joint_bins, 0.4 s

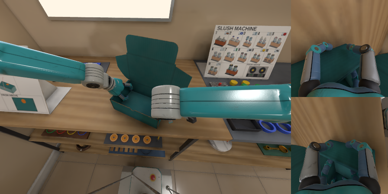R joints 42 15 -82 88 12 -87 -21, 397 -67 861, 50 -16 -85, -25 91 -32, 45, tips 0 -29 123, 29 0 123, 0 29 123, -29 0 123. L joints 50 33 -88 73 31 -29 -77, 518 141 836, 48 -30 -82, 85 38 36, 50, tips 0 32 123, 32 0 123, 0 -32 122, -32 0 123. Torso joints 630. Base. Head 4 49. Camera 154 5 1220, 65 4 -76, 7 -100 0

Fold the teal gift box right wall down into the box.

132 146 143 187 148 87 125 91 128 128 128 128 128 128 128 128 128 128 128 128 128 162 135 190 119 99 141 101 128 128 128 128 128 128 128 129 128 128 128 128 128 128 128 128 128 128
